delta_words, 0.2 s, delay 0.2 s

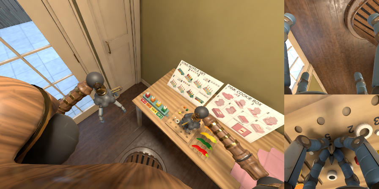R 381 902 279, 1 100 0, 37 0 93, 22, tips 0 -21 179, 21 0 179, 0 21 179, -21 0 179. L -230 667 343, 0 100 -1, 96 0 -29, 195, tips 0 110 179, 110 0 179, 0 -110 179, -110 0 179. Base. Camera 936, 0 83 56, 100 0 0

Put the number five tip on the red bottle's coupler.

R right 0 tipaway 0 close 22t500507500i494500500m500491500r508500500 L right 0 tipaway 0 B500500500
